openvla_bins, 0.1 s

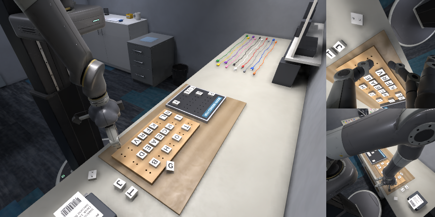R -180 112 696, 13 77 62, -34 -55 76, 38, tips 0 -31 176, 30 122 159, 0 30 178, -30 124 157. Camera 1373, -2 -80 -60

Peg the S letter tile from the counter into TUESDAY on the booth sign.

114 141 116 129 132 131 64 128 128 128 128 128 128 128 128 128 128 128 128
